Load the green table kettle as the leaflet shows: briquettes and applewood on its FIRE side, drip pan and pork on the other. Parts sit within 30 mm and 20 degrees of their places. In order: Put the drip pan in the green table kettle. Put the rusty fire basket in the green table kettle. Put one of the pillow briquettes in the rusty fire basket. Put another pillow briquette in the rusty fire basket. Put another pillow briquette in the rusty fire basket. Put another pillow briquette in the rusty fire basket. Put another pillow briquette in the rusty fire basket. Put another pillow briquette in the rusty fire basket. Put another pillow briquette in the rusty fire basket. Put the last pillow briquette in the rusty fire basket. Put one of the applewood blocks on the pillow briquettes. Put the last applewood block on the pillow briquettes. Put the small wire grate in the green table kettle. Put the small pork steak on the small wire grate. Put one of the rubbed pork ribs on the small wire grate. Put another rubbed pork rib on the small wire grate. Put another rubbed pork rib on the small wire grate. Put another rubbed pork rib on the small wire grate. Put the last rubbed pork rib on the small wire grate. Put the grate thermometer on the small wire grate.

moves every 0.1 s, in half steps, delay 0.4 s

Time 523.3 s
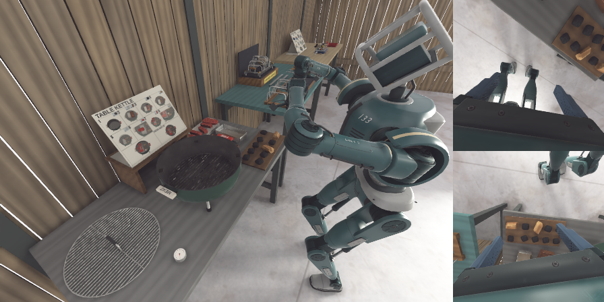C538 R591628519499600500479500402110e654604548 L563628440500600500520500598110e549582367

hold
L498500495
L494502486
L489506465500500504500
L480510442501500507500
L473512423503500508500
L469514409503500508500
L469514405502500510500
L467514404502500510500
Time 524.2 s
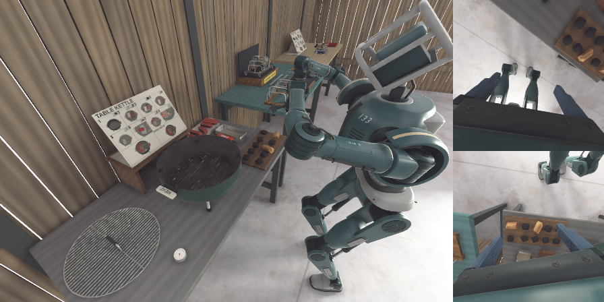C538 R591628519499600500479500402110e654604548 L561629435498600500520500598110e548582363

L467514404502500510500
L467514404500500509500e535516399
L467514404499500511500e544514399
L467514404501500512500
L469514405502500510500
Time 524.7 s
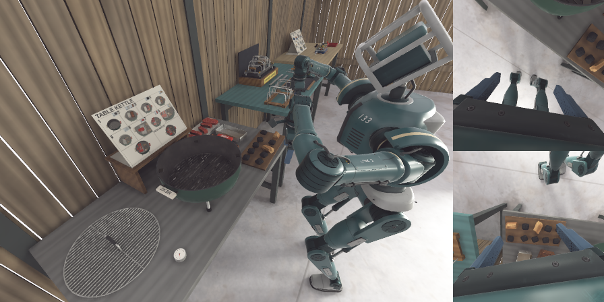C538 R591628519499600500479500402110e655603548 L553632410489599503520499598110e550586338

L467514404500500509500
L467514404500500509500
L467514404502500510500
L471514408502500510500
L473512418502500510500
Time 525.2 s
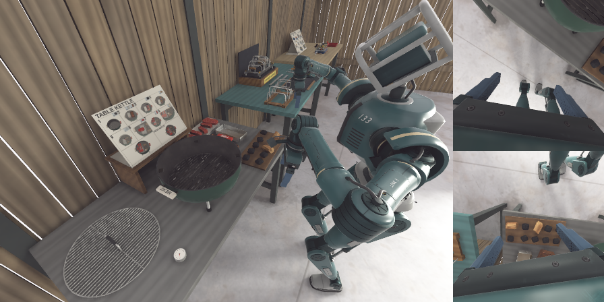C538 R591628519499600500479500402110e655603548 L544636385480598505520499598110e562592311

L479508437501500507500
L485504460500500504500
L492502480
hold
hold
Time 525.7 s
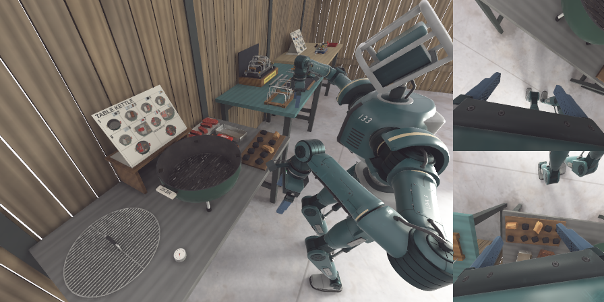C538 R591628519499600500479500402110e654604548 L536640361471596507520499598110e583599292

hold
B503501500
B511505500
B522509500
L496504500500500500500 B532514499
B542517499
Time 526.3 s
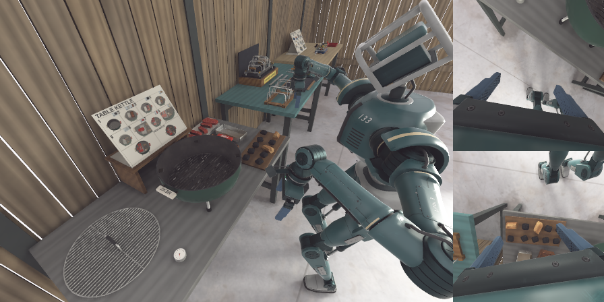C538 R591628519499600500479500402110e654604548 L535640357470595506520500598110e587600289

B550521499
L498500499 B556523499
B559525499
B561526499
B561526499
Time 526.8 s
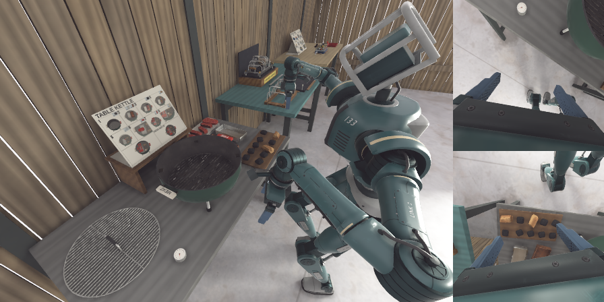C538 R575628516499600500479500402110e641604545 L518640354469595506520500598110e573600287

B558524499
B554522499
B548520499
B541517499
B531513500
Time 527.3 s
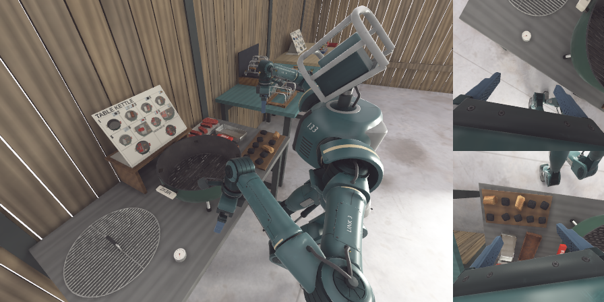C538 R541628510500600500479500402110e608604538 L483640348470595507521500598110e539600280

B521509500
B510505500
hold
hold
hold
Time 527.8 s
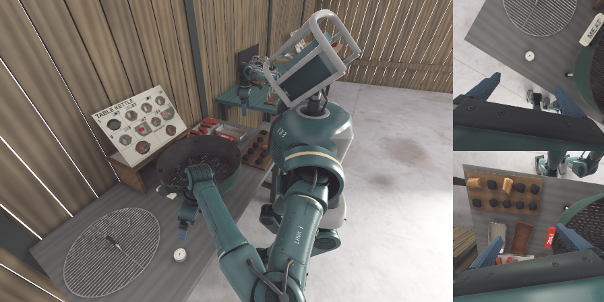C538 R518628505500600500479500402110e582604534 L459640344470595507521500598110e513600276

hold
hold
hold
R496508507502502501460
R491518518503504504460
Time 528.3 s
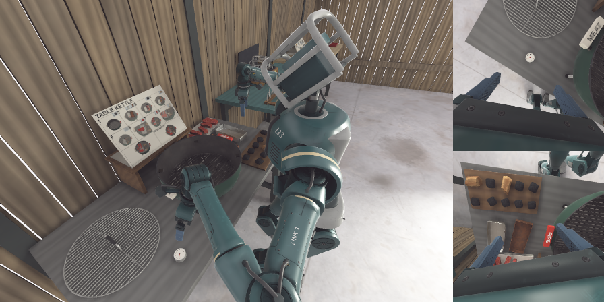C538 R517628505499600500478500402110e580604533 L459640344470595507521500598110e511600275

R482534534503506506460
R474548550504510509460
R467562564506514510460
R462570573509516514460
R460574576509514514460
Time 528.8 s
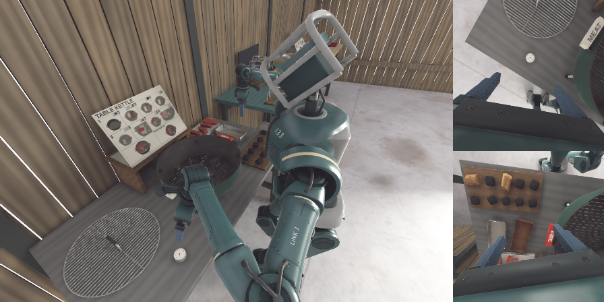C538 R515631508498600501477501403093e581602533 L458640344470595507521500598110e511600275

R460572576509514514468
R460574576508516515500
R460574576508516515500
R460574576508516515500
R458574575508514515500
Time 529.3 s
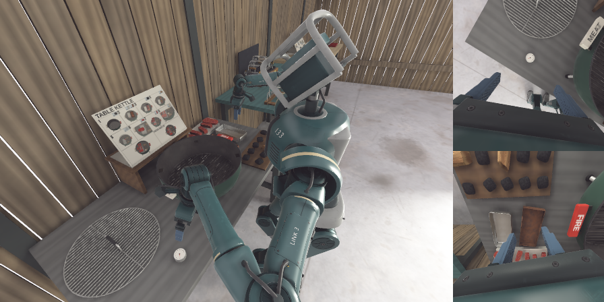C538 R506649525489599508465504406048e587596531 L458640344470595507521500598110e511600275

R458574575507514517500
R458574575507516517500
R459572573507516517500
R461572570505514516500
R468568562504512513500
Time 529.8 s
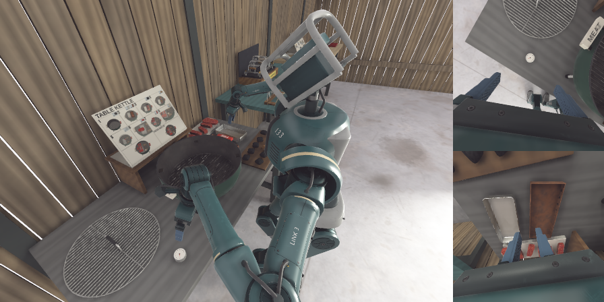C538 R497666544479597516453504412030e583603532 L458640344470595507521500598110e511600275

R472560549503510511500
R482542529503506506500
R491524513503502504500
R495510504
hold
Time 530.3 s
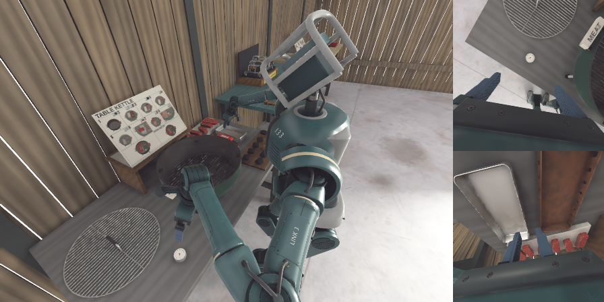C538 R487687564468592524441501419030e575617532 L458640344470595507521500598110e511600275

hold
hold
R501506498
R503516499499502502500
R504530500
R507538499
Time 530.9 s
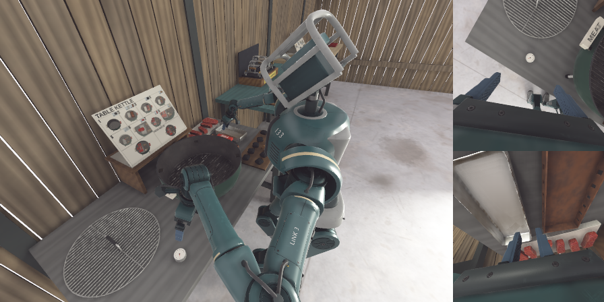C538 R485692567467591526440500420030e572621531 L458640344470595507521500598110e511600275

R507540499
R504536500500502500500
R502530501
R503528499
R500526500
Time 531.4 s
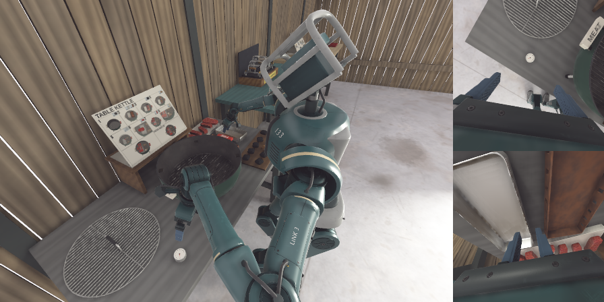C538 R486699566466591525439500421030e572623531 L458640344470595507521500598110e511600275

R498524499
R500518500
R502514501500500500470
R500508500
R498504499
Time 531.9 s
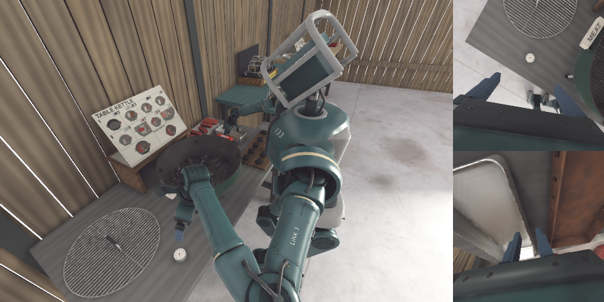C538 R486706566467591526438499421030e571627530 L458640344470595507521500598110e511600275

hold
hold
hold
R500492500
R500480500
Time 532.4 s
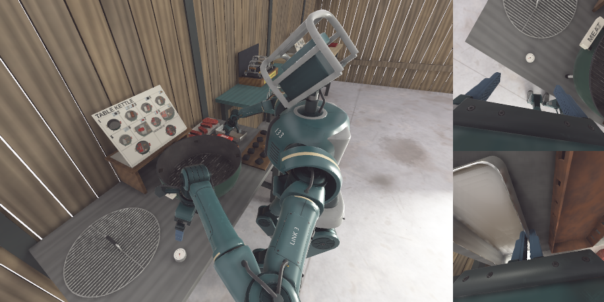C538 R486709566467591526438499421003e570629529 L458640344470595507521500598110e511600275

R501460498502502501500
R499444493500504500500
R497432485500512500500
R492426473500522500500
R489424460500530500500
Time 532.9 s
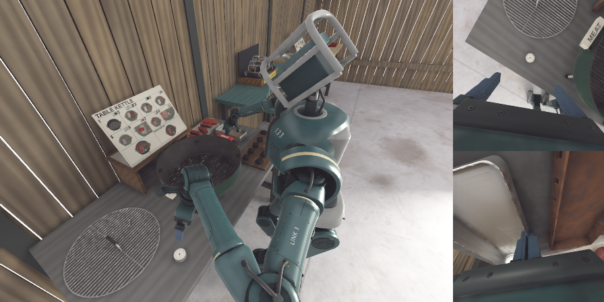C538 R486706566466591526438499421003e570628529 L458640344470595507521500598110e511600275

R487424455500534500500
R487428451501536498500
R486428450501538498500
R486428450500538500500
R486428450500538500500
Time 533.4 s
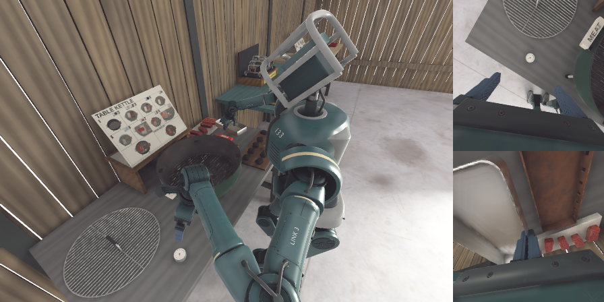C538 R485688559471590532425499434003e573621531 L458640344470595507521500598110e511600275

R487428448500538500500
R485428447500538500500
R487430448498538499500
R487434448499538497500e433504485
R487446448501538498500e435490486
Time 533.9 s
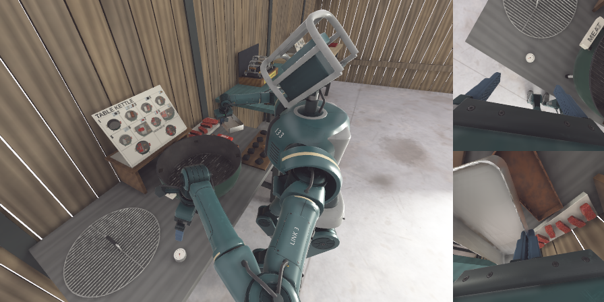C538 R481668546484590540407499464003e566622531 L458640344470595507521500598110e510600275

R487462448501538498500e441464492
R487478448500538500500e453450496
R488490449500538500500e455442495
R489498447498538499500e457446491
R487498448498540499500e456450486
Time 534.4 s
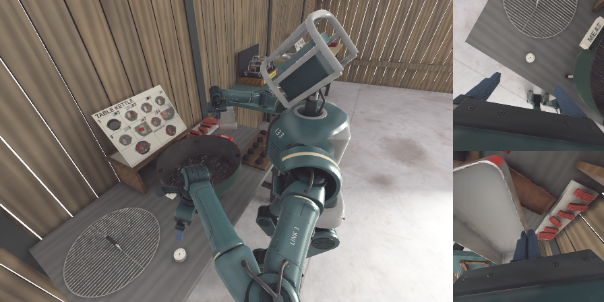C538 R477651532499590543400500499003e549624528 L458640344470595506521500598110e510600275

R487498448500540500500e456458481
R488500446500538500500e453460478
R488500446500538500500e456466477
R486498445500538500500e458474473 Le501504498
R486498445500538500500e458478471 Le499500502
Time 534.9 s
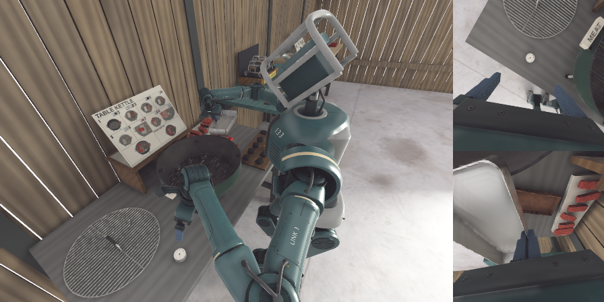C538 R474649518515590540406500535003e536610525 L458640344470595507521500598110e511600275

R486500445500538500500e461478471
R486500445500538500500e465472468
R487500443500538500500e465468468 Le502504501
R484498444500538500500e469474468
R484496444499538502500e467466464
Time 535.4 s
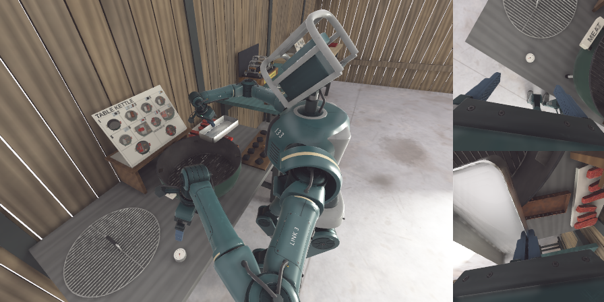C538 R470649504528590533424500565003e525602518 L458640344470595507521500598110e510600275

R486502445500538500500e471472465
R484500444500538500500e474474464
R482500443497538501500e476474465
R484502444499538502500e476484467
R484504444500538500500e479498471
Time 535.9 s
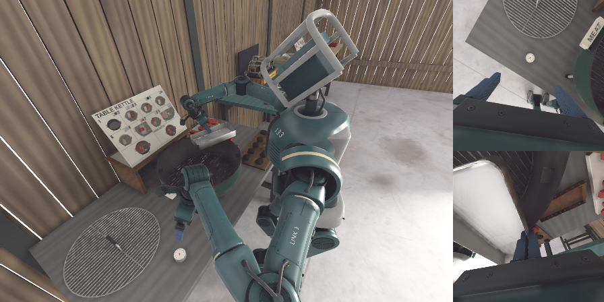C538 R467649489537590521452500588003e515594510 L458640344470595506521500598110e511600275

R484506444500538500500e478506473
R482508443498538499500
R482506443500538500500
R484506444500538500500
R482506443500536500500
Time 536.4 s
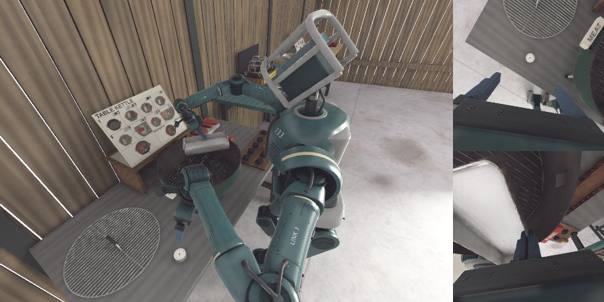C538 R462650474542590506486500599003e509589500 L458640344470595507521500598110e511600275

R482508443499538502500
R482508443499538502500
R481508445498538499500
R482510448498536499500
R485514456500530500500
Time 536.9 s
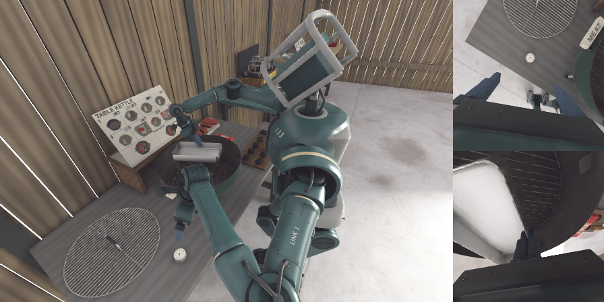C538 R458652458542590491521500598003e504592494 L458640344470595507521500598110e511600275

R489518465499522502500
R492518480499514502500
R496514491500506500500
R499506497500502500500
hold
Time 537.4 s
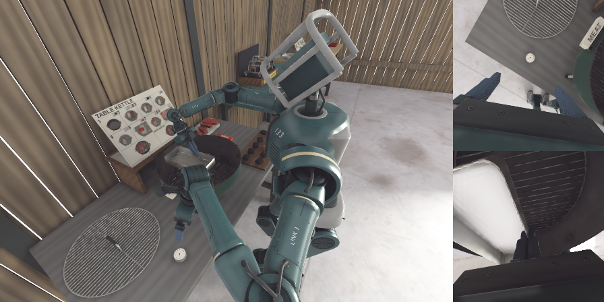C538 R453655445537590478551500586003e501594489 L458640344470595507521500598110e511600275

hold
hold
R504504500
R508512497
R510528498
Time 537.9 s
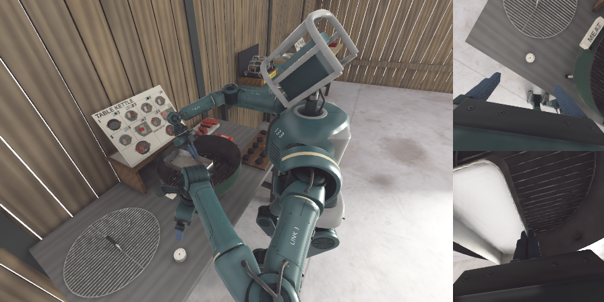C538 R453657443536590476555500584003e500596488 L458640344470595507521500598110e511600275

R507542499
R504554500
R503556499
R501554498
R500546500
R500538500
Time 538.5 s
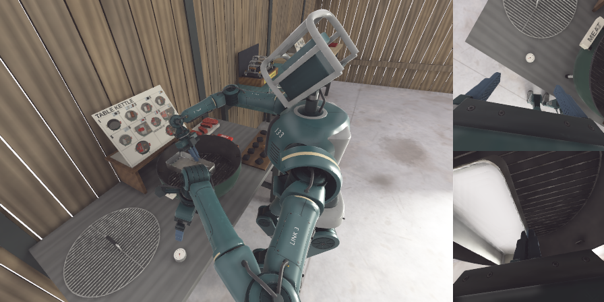C538 R454663443536590477555500584003e501598489 L458640344470595507521500598110e511600275

R500534500
R500530500502500501500
R499528502
R500520500
R500512500
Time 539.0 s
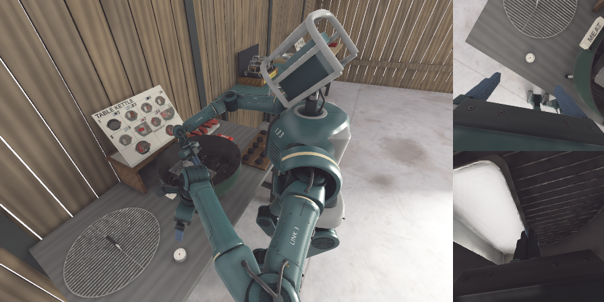C538 R455676443536590476555500584003e500605488 L458640344470595507521500598110e511600275

R500506500
hold
hold
hold
R500500500500500500516
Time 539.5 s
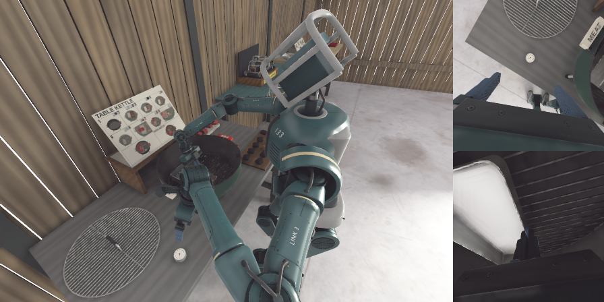C538 R455682443535591477555500584003e500609487 L458640344470595507521500598110e511600275

hold
hold
hold
R500496500
R500488500
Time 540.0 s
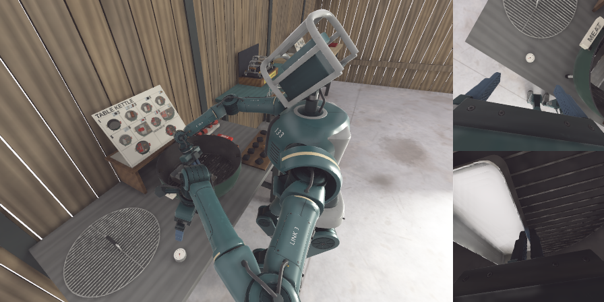C538 R455683443535591477555500584013e500609487 L458640344470595507521500598110e511600275

R500474500
R501456503
R504446518502500501500e509460523
R510444537503502504500e517456536 Le499498502
R517450558504502505511e529458552
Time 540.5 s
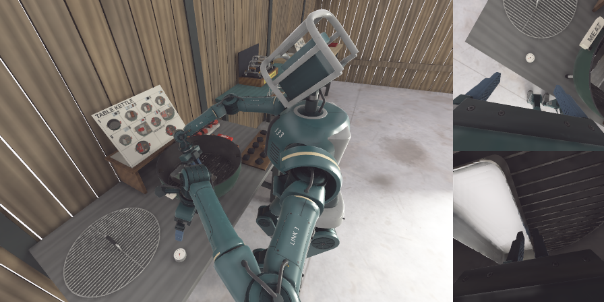C538 R455682443535591477555500584019e500608487 L458640344470595507521500598110e511600275

R522458579506502505500
R524464592505502507500
R526466597507504508500
R526466597507504508500
R526466597507502508500
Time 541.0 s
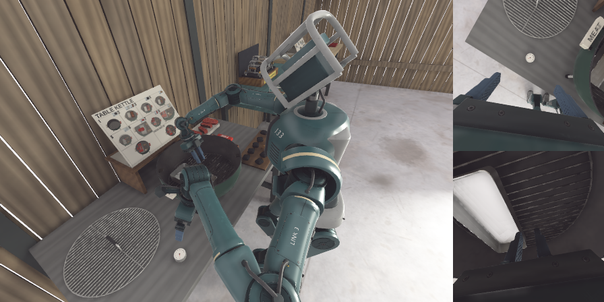C538 R457668452532592479555500583029e504599495 L458640344470595507521500598110e511600275

R526468597507502508500
R526472597507504508500
R526480597508504506500
R525492599507504508500e556492536
R526508597507504508500
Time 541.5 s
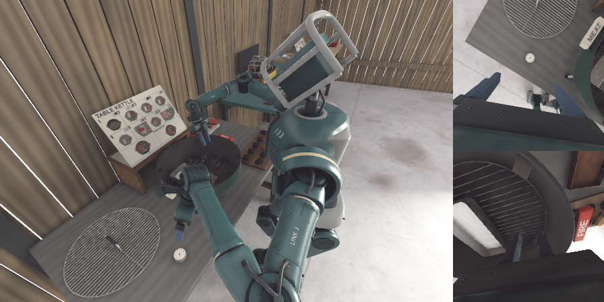C538 R464658478524596484558499582030e519592512 L458640344470595507521500598110e511600275

R525526594507502508500
R522544591507502508500
R521558585507504508500
R523564582505504507500
R521566581505504507500
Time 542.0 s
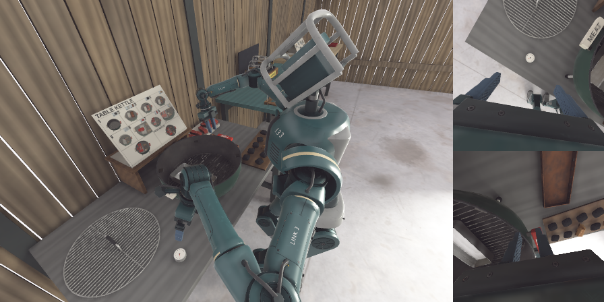C538 R471656504516598489561499579030e534590523 L458640344470595507521500598110e511599275

R521566581507504508500
R521568581507502508500
R520568578505502507500
R520568578505502507500
R517564570505504507500e504520502
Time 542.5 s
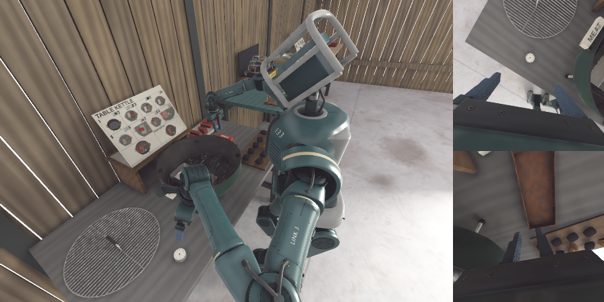C538 R476672527509599494563499577030e544597529 L458640344470595507521500598110e511599275

R514558559505504507500e498520499
R508544540e495516497
R506530523503500504500
R503516508
hold
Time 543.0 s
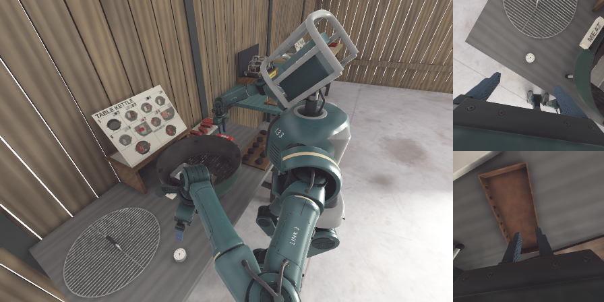C538 R482690547502600499565500576030e547604530 L458640344470595507521500598110e511600275

hold
hold
R500508500
R502516501
R504528500
R504536500
